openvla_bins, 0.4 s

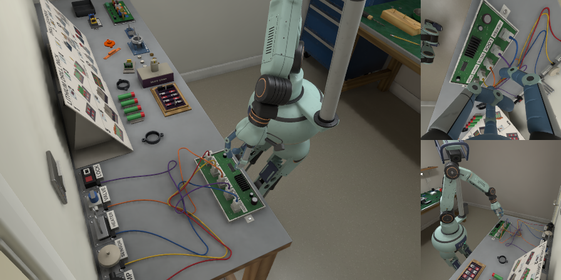R 84 59 993, -32 75 58, -84 6 -54, 38, tips 0 29 102, 22 13 147, -23 13 146. Base. Camera 901, 3 -69 -73

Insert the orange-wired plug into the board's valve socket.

161 113 106 128 128 128 68 128 128 128 128 128 128 128 128 128 128 128 128
